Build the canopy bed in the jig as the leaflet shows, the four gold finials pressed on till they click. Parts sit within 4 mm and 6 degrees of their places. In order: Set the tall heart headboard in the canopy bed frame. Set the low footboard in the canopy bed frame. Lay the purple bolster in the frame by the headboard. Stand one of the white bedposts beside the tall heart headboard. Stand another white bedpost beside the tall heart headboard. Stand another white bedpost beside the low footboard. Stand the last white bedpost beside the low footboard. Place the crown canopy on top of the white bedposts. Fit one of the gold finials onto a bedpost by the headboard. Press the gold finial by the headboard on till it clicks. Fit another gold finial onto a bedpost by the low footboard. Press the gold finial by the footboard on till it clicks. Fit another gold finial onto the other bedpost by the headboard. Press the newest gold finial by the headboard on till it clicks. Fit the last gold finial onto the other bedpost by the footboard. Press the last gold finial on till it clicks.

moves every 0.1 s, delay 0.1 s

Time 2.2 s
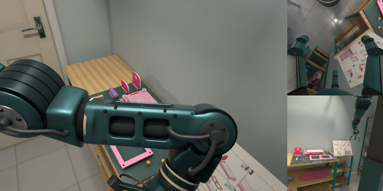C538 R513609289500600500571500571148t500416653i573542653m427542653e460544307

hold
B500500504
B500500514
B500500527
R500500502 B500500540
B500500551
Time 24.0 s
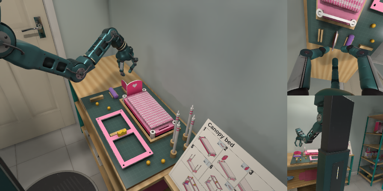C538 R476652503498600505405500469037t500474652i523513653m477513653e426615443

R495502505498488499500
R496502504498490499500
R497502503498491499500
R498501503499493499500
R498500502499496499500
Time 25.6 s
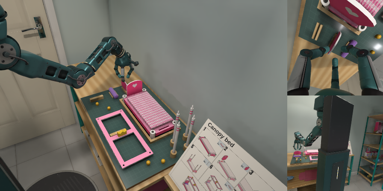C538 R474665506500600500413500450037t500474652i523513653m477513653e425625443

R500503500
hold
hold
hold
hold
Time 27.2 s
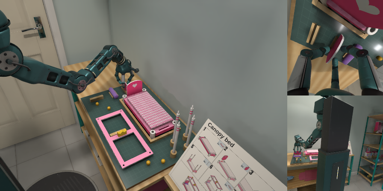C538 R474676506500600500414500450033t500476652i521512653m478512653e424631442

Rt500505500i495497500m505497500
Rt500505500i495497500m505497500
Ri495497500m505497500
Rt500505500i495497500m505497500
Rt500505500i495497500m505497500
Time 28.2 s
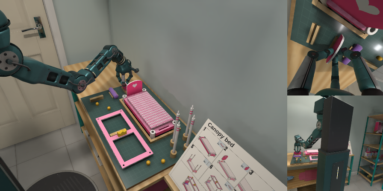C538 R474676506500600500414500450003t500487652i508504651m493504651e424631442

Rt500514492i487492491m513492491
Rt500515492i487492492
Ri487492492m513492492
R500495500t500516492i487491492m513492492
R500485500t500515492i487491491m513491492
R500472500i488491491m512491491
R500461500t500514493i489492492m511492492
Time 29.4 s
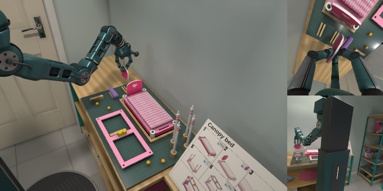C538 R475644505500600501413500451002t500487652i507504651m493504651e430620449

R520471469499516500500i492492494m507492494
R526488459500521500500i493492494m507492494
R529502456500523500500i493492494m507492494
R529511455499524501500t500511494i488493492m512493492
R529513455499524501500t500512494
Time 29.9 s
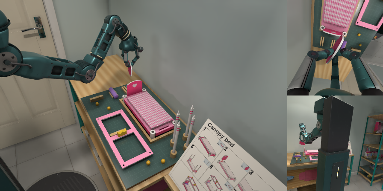C538 R487635486500600501401500484002t500487652i507504651m493504650e438620443

R528513456499524500500i487492491m513493491
R528513456499524499500t500513493
R528514455499523500500
R529513455500523500500
R529513455500524500500
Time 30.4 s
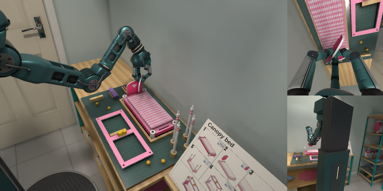C538 R501641463500600500403499525002t500487652i506504650m494504650e444623434

R528513455499524499500
R528513456499523499500
R528513457500523500500
R527512458500522500500
R524512462499520500500
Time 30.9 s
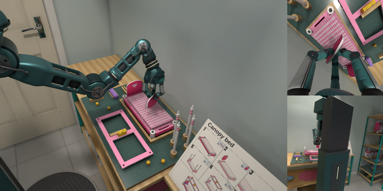C538 R518650436499600501427499568002t500487652i506504650m494504650e454621420

R521513467499518499500
R518513471500515499500
R513516479500511500500
R508519489500506500500
R503518495500503499500
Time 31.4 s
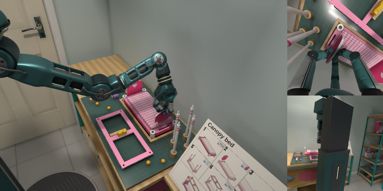C538 R528657421499600500448499585002t500487652i506504650m494504650e459618415

R501516499
R500511500
hold
hold
hold
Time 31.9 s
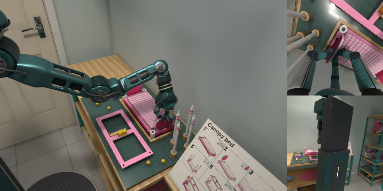C538 R529664420500600500450500587002t500487652i506504650m494504650e459619414

hold
R500500501497500499500
R500500502494499497500
hold
hold
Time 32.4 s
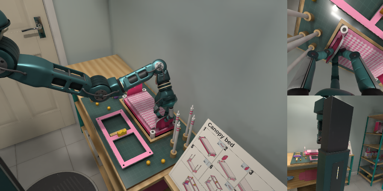C538 R529664421503600495450506586002t500487652i506504650m494504650e458620415

R500499500499500500500
hold
R500500500
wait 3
R500502500501501500500
R501504499
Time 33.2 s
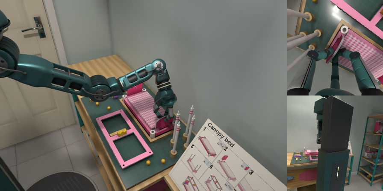C538 R529664420503600494450506586002t500487652i506504650m494504650e458619415

R501506499
R500506500
R499507500
R500507500
R500507500
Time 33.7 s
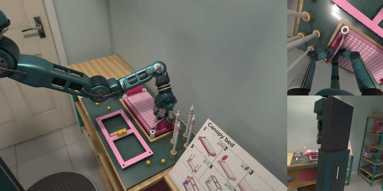C538 R529667420503600495450506587002t500487652i506504650m494504650e457620415

R500506500
R500505500
R500503500
R500502500
hold
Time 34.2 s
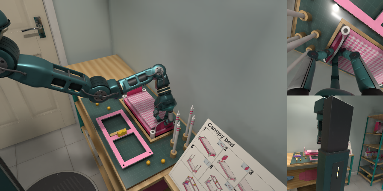C538 R529670420503600495450506587002t500487652i506504650m494504650e457620415

hold
Rt500507497i493496496m507496496
Rt500501500i499500500m501500500
Rt500499500i501500500m499500500
Rt500498500i501501500m499501500
Rt500498499i502501499m498501499
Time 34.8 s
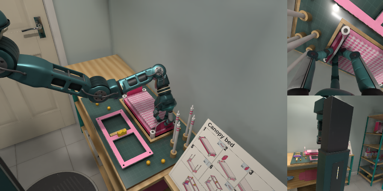C538 R529670420503600495450506587005t500485653i508504651m492504650e457620415

Rt500498500i503501500m497501500
Rt500491500i511506501m489506501
Rt500486500i516509502m485509502
Rt500483500i519511502m481511502
Rt500482500i518511501m481511501
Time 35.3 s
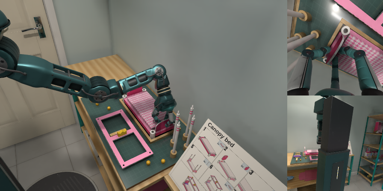C538 R529670420503600495450506587035t500471652i522512652m479512652e457620415

Rt500482500i518510501m482510501
Rt500482500i517510500m483510500
Rt500482500i517510500m483510500
Rt500482500i517510500m483510500
Rt500482500i517510500m483510500
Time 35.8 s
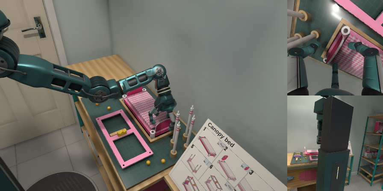C538 R529670420503600495450506587087t500447653i544525653m456525653e457620415

Rt500484500i516509500m484509500
Rt500488500
hold
hold
Rt500500499
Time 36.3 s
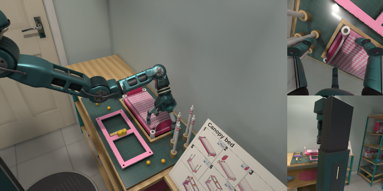C538 R529670420503600495450506587128t500427653i562536653m438536653e457620415

Rt500501500
hold
R500494500
R500484500
R495477506500496500500
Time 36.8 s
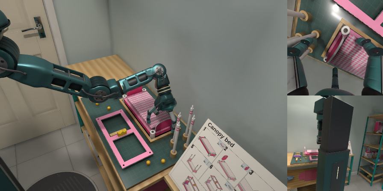C538 R529668420503600495450506587128t500427653i562536653m438536653e457620415

R487476517500489500500
R477481528499481500500
R470487537499475499500
R468491541499473499500
R467493541499472500500
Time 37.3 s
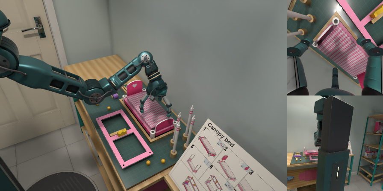C538 R518658434506600496426507567128t500427653i562536653m438536653e450627419

R467493541499472500500
R468492541500472499500
R467492541500472499500
R467493541500472500500
R468492542500472500500
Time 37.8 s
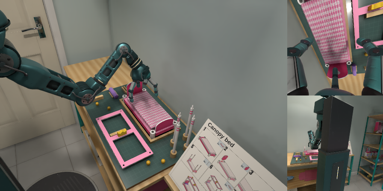C538 R498653459510600499401510513128t500427653i562536653m438536653e435635427

R468492541500472499500
R467494541501473499500
R467498541501474500500
R469508538501478500500
R473523533501485500500
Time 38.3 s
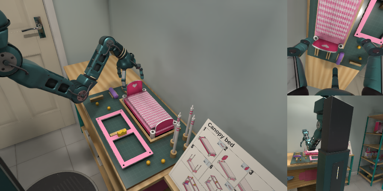C538 R481652482511599504407512464128t500427653i562536653m438536653e426637433

R477531528501491500500
R479532524501494500500
R482530521500495500500
R484527518500496500500
R487523515501496500500
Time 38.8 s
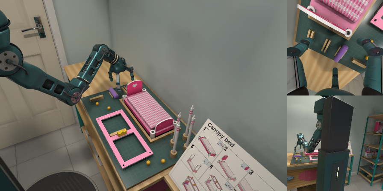C538 R469668495511599505413512453128t500427653i562536653m438536653e417641433

R489519513501497500500
R491515511501497500500
R493511508
R495507505500499500500
R498503502
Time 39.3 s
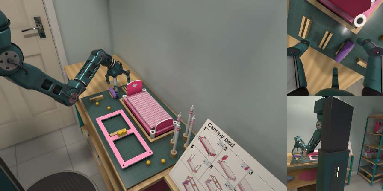C538 R465676500510599506415512449128t500427653i562536653m438536653e414642433

hold
hold
hold
R500510499500501500500
R501520499500502500500
R501520500
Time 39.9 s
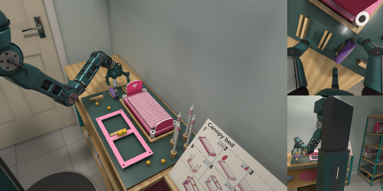C538 R465679500510599506414512450128t500427653i562536653m438536653e414642432

R500513500
R500507500
R500502500
hold
hold
R500500500500501500500t500503500i499499500m502499500
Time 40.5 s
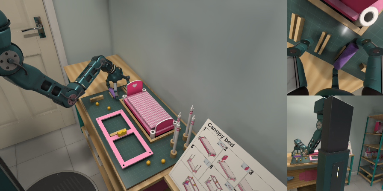C538 R465684500510599506414512450128t500427653i562536653m438536653e414643431

Rt500505500i494496500m504498500
Ri492495500
Rt500503500i497498500m504498500
Rt500502500i497498500m504498500
Rt500502500i501500500m499500500
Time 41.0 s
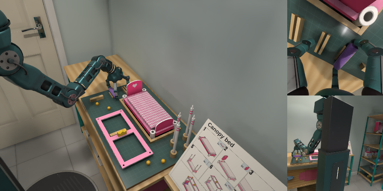C538 R465684500510599506414512451117t500432653i557533653m441534653e413643431

Rt500502500
Rt500503500m499501500
Rt500502500i496498500m505497500
Rt500510500i485491500m516491500
Rt500520500i472484498m529483499
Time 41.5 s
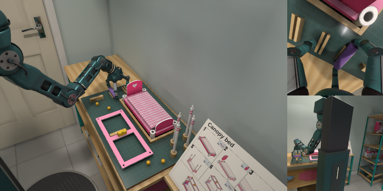C538 R465684500510599506414512451114t500436653i556532653m442533652e414643431

Rt500523499i468482496m533481497
Rt500513500i473484498m528484499
Rt500499500i478487499m522487500
Rt500480500i499500500m501499500
Rm502499500
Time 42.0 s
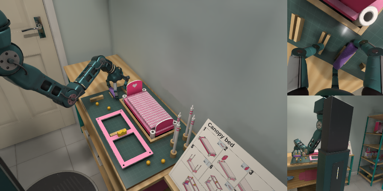C538 R465684500510599506414512451099t500454653i555532653m444532653e414643431

R500498500
R500490500m504498500
R500480500
R500468500i497498500m505497500
R500458500i496498500
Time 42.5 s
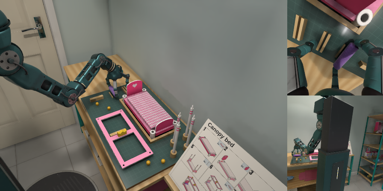C538 R465678500511599506414512451112t500437652i557533652m443533652e414642433

R501451500i495497500m505497500
R502450499501502500500
R507460494503510501500m505497500
R513473489504517502500i494496501
R516484487505520502500m506496501
